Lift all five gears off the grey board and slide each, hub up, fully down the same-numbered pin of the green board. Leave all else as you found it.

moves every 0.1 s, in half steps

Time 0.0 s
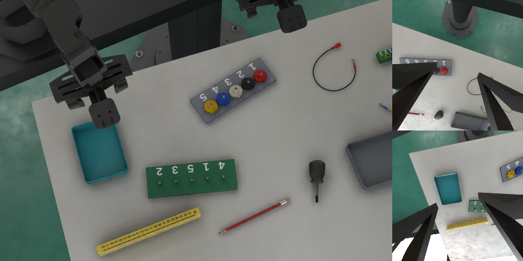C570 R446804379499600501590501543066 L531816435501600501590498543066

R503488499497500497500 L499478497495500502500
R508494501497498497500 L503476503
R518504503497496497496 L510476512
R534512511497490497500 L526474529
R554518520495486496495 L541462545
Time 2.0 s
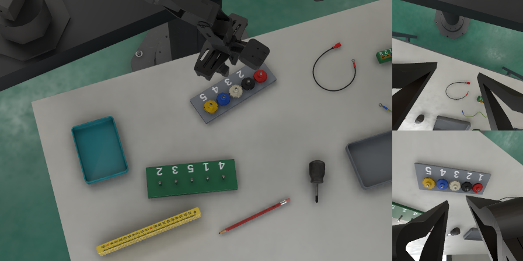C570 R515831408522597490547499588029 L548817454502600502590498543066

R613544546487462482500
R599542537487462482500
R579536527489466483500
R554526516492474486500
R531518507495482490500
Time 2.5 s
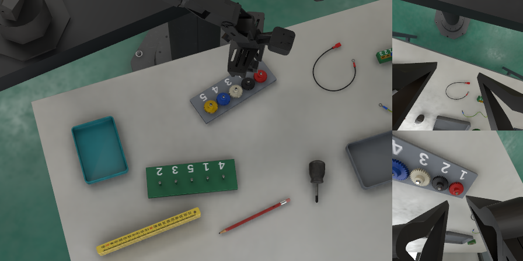C570 R529842414532594490524502597029 L548817454502600502590498543066

R518508503496488492500
R513500500
R506498500498496495500
hold
hold
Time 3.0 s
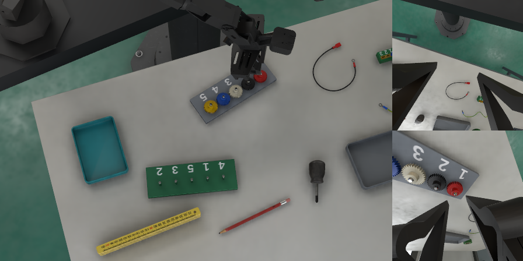C570 R531844414534593490520503598029 L548817454502600502590498543066

hold
R506490500
R512490496500498496500
R517494494498498495500
R521502491
R521508489498498493500
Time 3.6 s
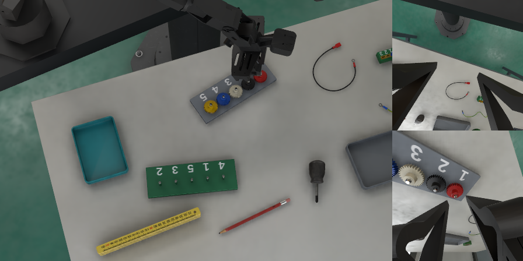C570 R531846414534594490519503598029 L548817454502600502590498543066

R514514490498498495500
R507514492499498497493
R505508493
R504504495
hold
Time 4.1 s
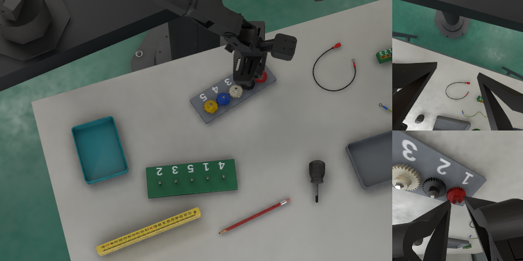C570 R532851414534594490518504598022 L548817454502600502590498543066

hold
hold
R503492497501502498478
hold
hold
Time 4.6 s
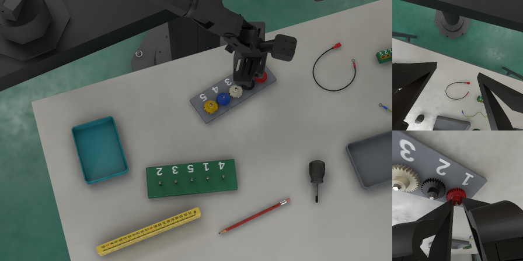C570 R532851414534594490518504598013 L548817454502600502590498543066

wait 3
R508474495498500493500
R513458494
R515456495497500490500
hold
hold
R517444495
R517432494498500489500
R517422494
R517412494
R517408494
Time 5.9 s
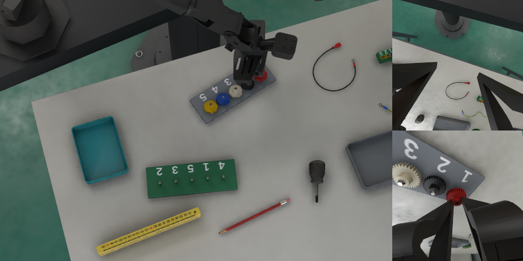C570 R532849414534594491517504598013 L548817454502600502590498543066

R518410492
R518416492
R516424491
hold
hold
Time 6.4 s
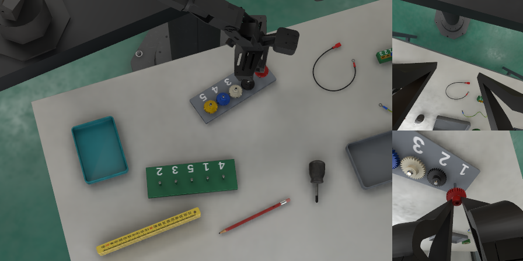C570 R532843413534594491518504598013 L548817454502600502590498543066

R515442493
hold
R514444492
R507446488497500490500
R499446478497502490500
R489444462498506493500
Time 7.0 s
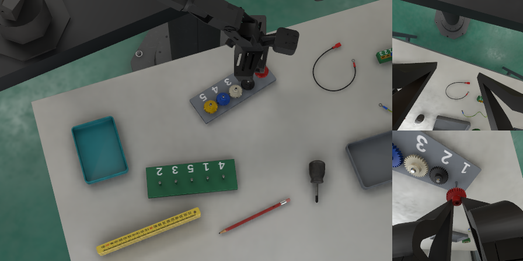C570 R532842412534594490518504598013 L548817454502600502590498543066

R478444443498512493500
R470444419499518491500
R465442398497522490500
R460444385497526490500
R455444381495526490500
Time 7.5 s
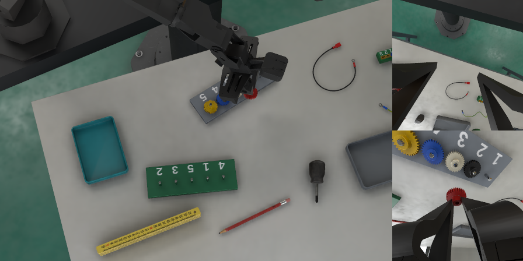C570 R524840396532594486530503595013 L548817454502600502590498543066

R452448382495526490500
R451454384495526492500
R451468384496526494500
R449482385497526497500
R447486384499526497500
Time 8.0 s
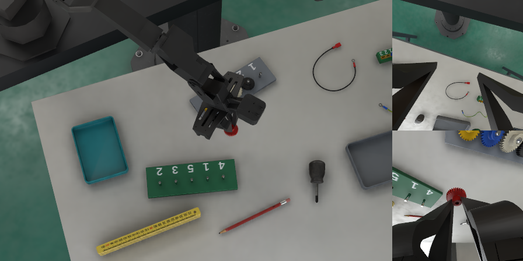C570 R513839374530593480546504588013 L548817454502600502590498543066

R448488387499526497500
R453492391499526497500
R460492400498522495500
R470492414497518497500
R479496430495514496500
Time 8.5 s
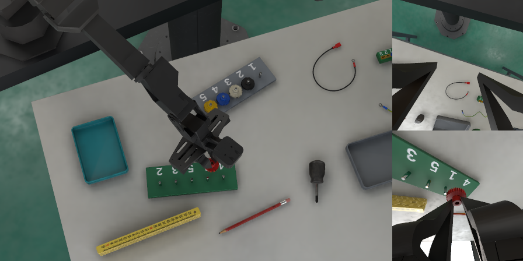C570 R503841354526594476560504580013 L548817454502600502590498543066

R490498453
R498502471
R504500484
R503498491497500497500
R502494494
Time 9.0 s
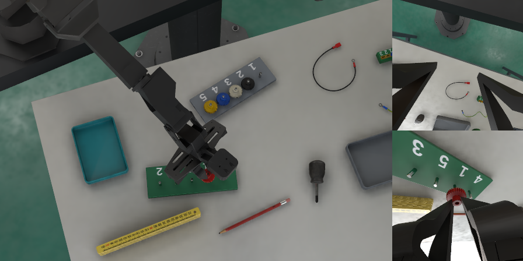C570 R501844351526593475562504578013 L548817454502600502590498543066

R502494494499500497500
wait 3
R502488494
hold
hold
R504488495497500497500
R507490494
R507492494
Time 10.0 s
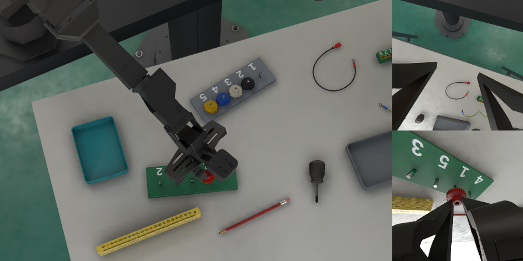C570 R501844350526593475562504579013 L548817454502600502590498543066

R504494495
R505494493498500499500
R504496495
R505498493
R507498494
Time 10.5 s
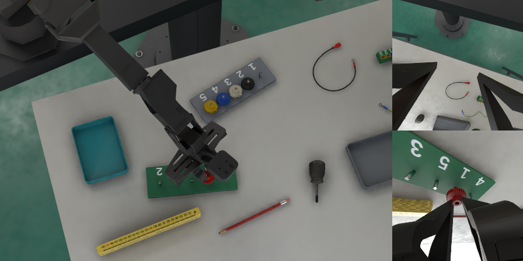C570 R501846350525594475562504579013 L548817454502600502590498543066

R504502495
R504500495498500499500
hold
hold
hold
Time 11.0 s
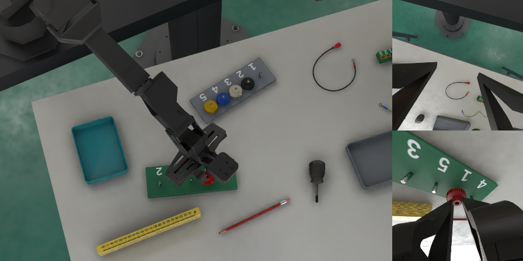C570 R501848350524594476562504579013 L548816454502600502590498543066

hold
R505490493498500495500
R505494493498500493500
R503502492
R502508494
R502510494
R501508496
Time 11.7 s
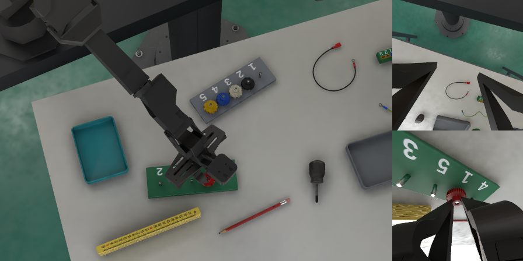C570 R501850350526593476561503579013 L548816454502600502590498543066

hold
R501498496
hold
hold
R501494496498500499515
hold
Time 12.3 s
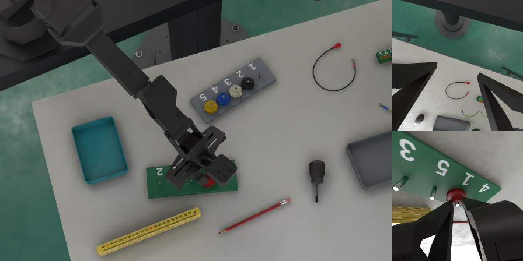C570 R501851350527593476561503579019 L548816454502600502590498543066

hold
R500494496
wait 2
R507460492496500494500
R514430490495500492500
R518414504494498493500
R522402521494496493500
R536402552493488491500
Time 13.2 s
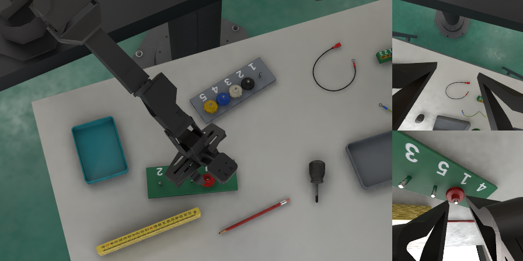C570 R501848351526594477561503579028 L548816454502600502590498543066

R549412582493482491500
R553430605495476492500
R556440615495474492500
R555446616495474492500
R554452614495474492500
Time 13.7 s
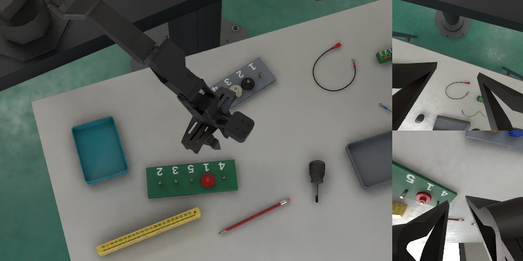C570 R510841371530593480549503587028 L548816454502600502590498543066

R552456613496474492500
R550460612496474492500
R547476614498474495500
R544492612499476497500
R543496601499478497500
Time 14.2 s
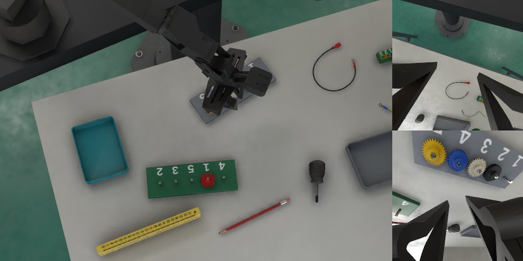C570 R518842394532594486533503594028 L548816454502600502590498543066

R541494586499482497500
R534498564499486497500
R528500545
R523498525
R519494513498498495500
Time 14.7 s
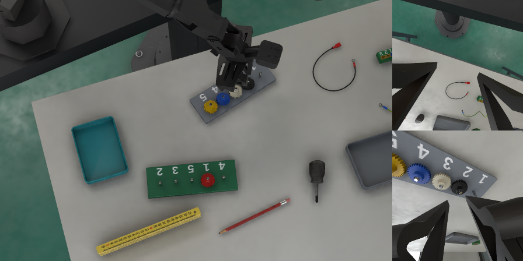C570 R523845408532594489524503597028 L548816454502600502590498543066

hold
hold
hold
R512496502
R513508505498498495500
R512518507
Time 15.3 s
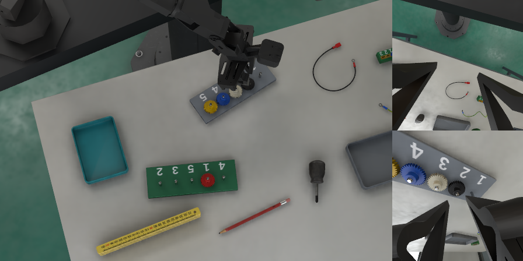C570 R524846408533594489524503597028 L548816454502600502590498543066

R510522508499498497494
R507520505499498497500
R506512502
R504504500
hold
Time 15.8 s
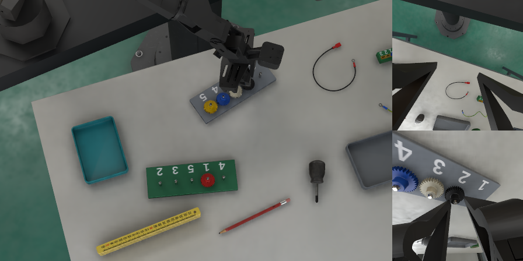C570 R525851409534594489523503597022 L548816454502600502590498543066

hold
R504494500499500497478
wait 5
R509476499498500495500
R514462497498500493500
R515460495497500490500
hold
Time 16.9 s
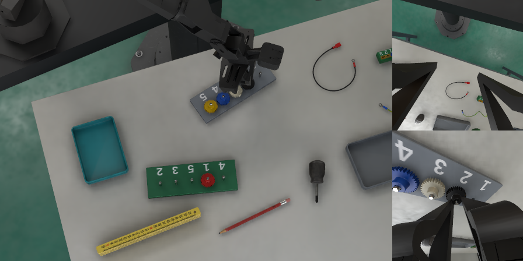C570 R525851409534593489523504597013 L548816454502600502590498543066

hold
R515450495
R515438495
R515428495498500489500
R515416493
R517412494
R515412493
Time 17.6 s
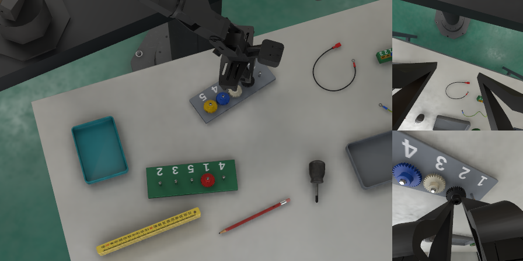C570 R525847409534593489523504597013 L548816454502600502590498543066

R515418493
R516426491
hold
hold
hold
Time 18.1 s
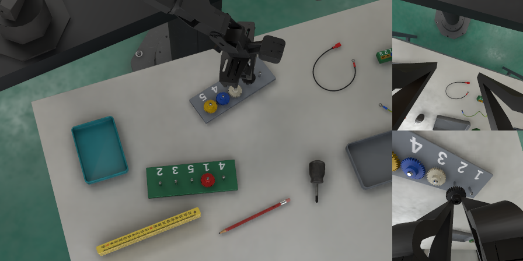C570 R525843409534593489523503597013 L548816454502600502590498543066

hold
R504448489497502490500
R495448479
R480446461497508490500
R467448441496514492500
R451446420496522492500
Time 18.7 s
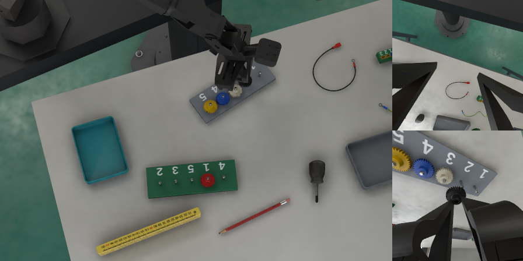C570 R522841405534593488525504597013 L548816454502600502590498543066

R436446404496526492500
R425450391496528492500
R421454385496530492500
R420458383496530492500
R421460385496532492500
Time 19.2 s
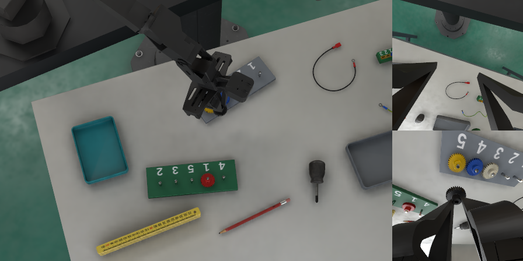C570 R507838385531593482543504590013 L548816454502600502590498543066

R420460387495530492500
R420464389495530492500
R422476388496530494500
R425490387497530497500
R430494391497528497500
